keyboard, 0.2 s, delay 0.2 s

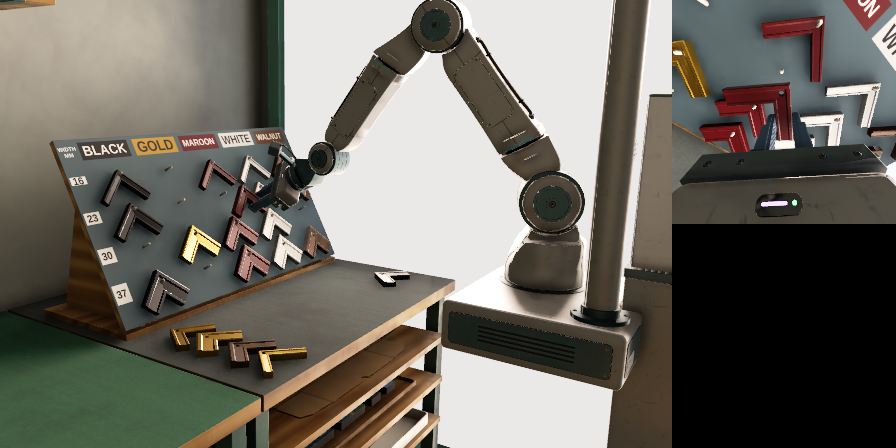R -176 246 1456, -73 49 47, 9 -61 79, 22. Camera 449, 0 20 98, 100 -1 0

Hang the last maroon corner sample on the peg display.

> a3 f1 w2 x22
